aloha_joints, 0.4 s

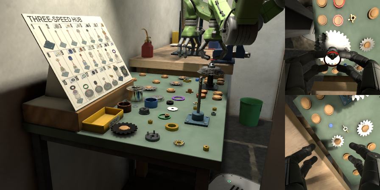R joints -17 -17 52 78 119 149 53, 438 -91 938, -1 0 -100, 13 99 0, 82, tips 18 -49 146, 18 49 146, -18 49 147, -18 -49 147. L joints -49 -32 43 105 109 160 0, 258 -4 936, 0 0 -100, 93 37 0, 24, tips 18 20 131, 18 -20 130, -18 -17 130, -18 18 131. Torso joints 796. Base. Camera -244 1046 1111, 64 -71 -30, -74 -67 1
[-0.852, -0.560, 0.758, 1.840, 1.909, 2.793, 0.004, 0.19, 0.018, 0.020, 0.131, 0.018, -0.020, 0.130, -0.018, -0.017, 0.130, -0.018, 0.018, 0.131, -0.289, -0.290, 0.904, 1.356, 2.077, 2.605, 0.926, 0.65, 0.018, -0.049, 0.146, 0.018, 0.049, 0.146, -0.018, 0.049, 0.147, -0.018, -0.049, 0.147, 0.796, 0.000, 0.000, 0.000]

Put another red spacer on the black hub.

[-0.851, -0.527, 0.681, 1.874, 1.954, 2.745, 0.048, 0.08, 0.018, 0.016, 0.128, 0.018, -0.014, 0.127, -0.018, -0.013, 0.129, -0.018, 0.014, 0.129, -0.286, -0.236, 0.862, 1.336, 2.098, 2.574, 0.954, 0.65, 0.018, -0.049, 0.146, 0.018, 0.050, 0.146, -0.018, 0.049, 0.147, -0.018, -0.049, 0.147, 0.796, 0.000, 0.000, 0.000]
